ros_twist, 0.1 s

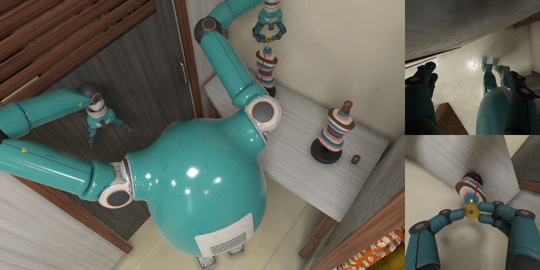R 413 -473 321, 0 0 -100, 40 92 0, 20, tips 0 -21 130, 12 16 131, -12 17 130. L 267 245 277, 6 8 -100, 6 -100 -8, 126, tips 0 75 145, 12 -74 147, -12 -74 147. Base. Camera -437 67 1113, 55 -13 -82, -37 -92 -10

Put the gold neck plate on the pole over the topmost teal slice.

right_twist: {linear: {x: 0.002, y: 0.004, z: -0.026}, angular: {x: -0.18, y: 0.06, z: 0.00}}
right_gripper: {position: 0.006}
right_thumb: {thumb_x: 0.000, thumb_y: 0.000, thumb_z: 0.000}
right_index: {index_x: 0.000, index_y: 0.000, index_z: 0.000}
right_middle: {middle_x: 0.000, middle_y: 0.000, middle_z: 0.000}
left_twist: {linear: {x: 0.000, y: 0.000, z: 0.000}, angular: {x: 0.00, y: 0.00, z: 0.00}}
left_gripper: {position: 0.126}
left_thumb: {thumb_x: 0.000, thumb_y: 0.000, thumb_z: 0.000}
left_index: {index_x: 0.000, index_y: 0.000, index_z: 0.000}
left_middle: {middle_x: 0.000, middle_y: 0.000, middle_z: 0.000}
cmd_vel: {linear: {x: 0.000, y: 0.000}, angular: {z: 0.00}}
